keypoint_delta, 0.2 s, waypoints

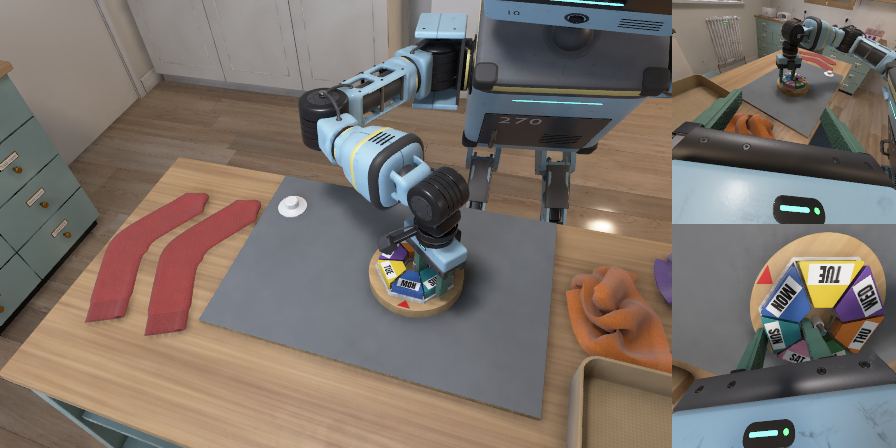R 104 737 524, 0 100 -1, -50 1 87, 48. L 530 528 593, -95 24 -20, -18 12 98, 110. Base. Camera 1600, -7 74 67, 100 9 0

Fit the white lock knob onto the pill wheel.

R500491500 B500500500
